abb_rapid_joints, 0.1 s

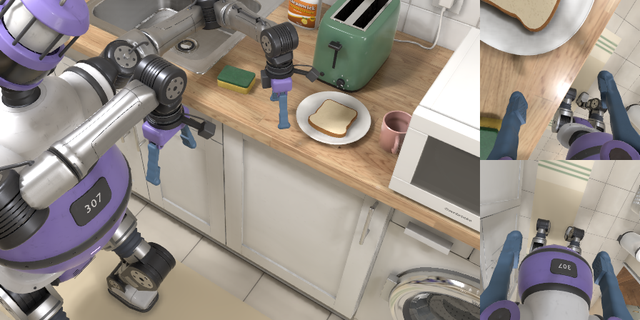R joints 125 0 -87 80 -56 98 -96, 370 73 1144, 0 0 -100, 0 -100 0, 100. L joints 51 86 -35 113 94 -100 68, 394 464 980, 10 -4 -99, 66 -74 10, 100. Torso joints 169. Camera 885 -450 1985, -36 54 -76, 83 56 0
T_ROB_R: MoveAbsJ [124.9,-0.1,-86.5,80.3,-55.9,98.2,-95.9], vmax, fine, tool0;
T_ROB_R: g_MoveTo 100.0;
T_ROB_L: MoveAbsJ [51.4,86.0,-35.1,112.6,93.6,-99.7,67.6], vmax, fine, tool0;
T_ROB_L: g_MoveTo 100.0;
Set_torso [169.3];

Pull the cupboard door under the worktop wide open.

T_ROB_R: MoveAbsJ [125.0,-0.1,-86.5,80.0,-55.8,98.4,-96.0], vmax, fine, tool0;
T_ROB_L: MoveAbsJ [67.1,79.1,-53.4,111.4,86.1,-99.4,75.2], vmax, fine, tool0;
Set_torso [167.3];
